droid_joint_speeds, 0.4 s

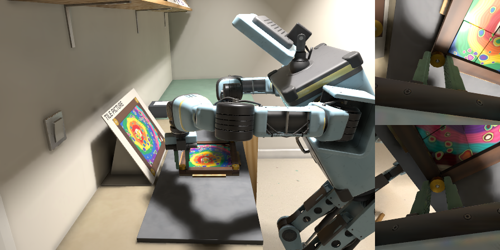R joints 111 35 -80 131 88 -99 20, 359 -116 55, 0 0 -100, 97 -25 0, 24. L joints 130 28 -104 91 -81 81 -20, 549 133 54, 0 0 -100, -99 -16 0, 24. Torso joints 374. Base. Camera 410 1130 558, 11 -94 -33, -99 -9 -5

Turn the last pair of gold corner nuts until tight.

[-0.02, 0.00, 0.01, -0.01, -0.01, -0.01, 2.08, 0.89, -0.07, 0.01, 0.09, 0.00, -0.06, 0.06, -2.08, 0.89, 0.002, 0.000, 0.000, 0.000]
